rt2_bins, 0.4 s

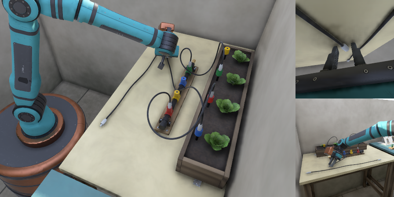R 716 340 17, -7 64 -76, -99 -10 0, 32. Camera 843 -642 762, -15 66 -74, 97 23 0

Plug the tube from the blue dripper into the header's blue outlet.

0 128 128 128 128 128 128 255
